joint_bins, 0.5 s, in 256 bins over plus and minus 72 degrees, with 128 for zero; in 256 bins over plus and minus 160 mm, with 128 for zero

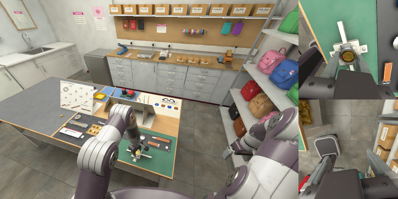R joints 43 17 19 107 0 37 -43, 323 -433 253, 0 0 -100, 0 -100 0, 94. L joints -10 45 32 93 0 11 64, 410 126 43, -1 0 -100, 81 -59 -1, 46. Torso joints 838. Base. Camera 27 5 874, 77 6 -64, 7 -100 0

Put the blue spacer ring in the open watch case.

128 128 128 128 128 128 128 255 129 125 126 129 128 132 127 124 128 128 128 128
